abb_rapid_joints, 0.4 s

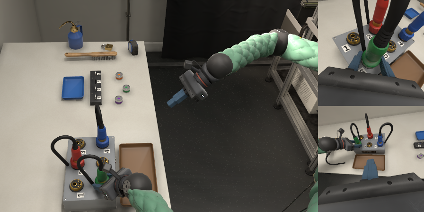R joints 82 0 -75 102 -123 63 35, 628 431 311, 29 71 -64, 93 -38 0, 0. L joints 96 102 -110 115 -129 33 42, 636 729 103, 76 11 -64, 14 -99 0, 49. Torso joints 651. Camera 45 1106 1183, 49 -51 -71, -67 -74 8
T_ROB_R: MoveAbsJ [82.1,-0.1,-75.2,101.6,-122.8,62.9,34.8], vmax, fine, tool0;
T_ROB_R: g_MoveTo 0.0;
T_ROB_L: MoveAbsJ [96.0,102.3,-110.5,114.9,-129.3,33.2,41.6], vmax, fine, tool0;
T_ROB_L: g_MoveTo 49.0;
Set_torso [650.6];

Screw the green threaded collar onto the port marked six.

T_ROB_R: MoveAbsJ [82.1,0.0,-75.2,101.8,-122.8,63.0,34.9], vmax, fine, tool0;
T_ROB_L: MoveAbsJ [89.9,102.6,-105.0,109.6,-91.1,25.8,-5.4], vmax, fine, tool0;
T_ROB_L: g_MoveTo 39.2;
